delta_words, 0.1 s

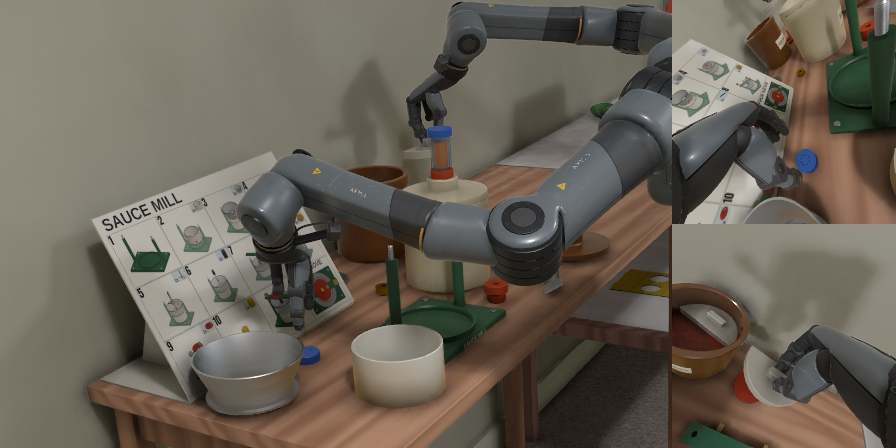R 150 454 2047, 5 100 -5, -75 7 66, 8, tips 17 33 123, 24 58 124, 6 58 124, -13 42 56. L -107 577 1460, 0 100 -1, -5 -1 -100, 57, tips 17 -10 124, 27 -83 125, 6 -84 124, -13 -40 67. Camera 660, -3 29 96, 100 9 0

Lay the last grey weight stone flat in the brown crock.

R left 38 up 15 near 38 cw 2 close 8t504531487i499484493m500486492r500500500 L right 0 tipaway 0 open 1t500500500i500500500m500500500r500500499
